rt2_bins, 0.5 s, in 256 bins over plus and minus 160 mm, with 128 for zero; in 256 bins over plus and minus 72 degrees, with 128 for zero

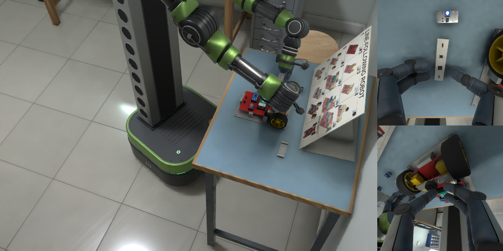R 589 7 885, -40 19 -90, -11 -98 -16, 12, tips 0 -15 145, 12 14 147, -12 15 146. L 510 164 816, 0 0 -100, 29 -96 0, 30, tips 0 24 130, 12 -24 130, -12 -23 131. Base. Camera 1085 -880 2059, -45 40 -80, 71 70 -5

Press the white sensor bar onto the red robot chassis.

0 128 128 125 128 128 128 231 128 128 128 128 128 128 128 128 128 128 128 122 128 128 128 194 128 128 128 128 128 128 128 128 128 128 128 128
